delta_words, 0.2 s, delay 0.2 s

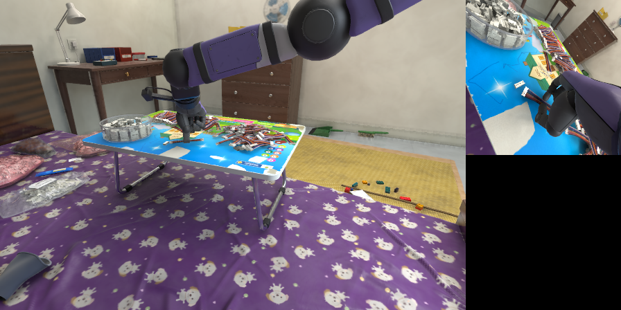R -129 268 711, 3 100 -6, -7 7 100, 0, tips 17 36 104, 19 58 104, 7 33 70, -8 29 64, -17 31 56. Base. Camera 494, 0 40 92, 100 1 0

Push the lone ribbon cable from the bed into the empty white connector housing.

R up 1 open 1t502505497i501495497m500499500r500500499l501499501 B500500500
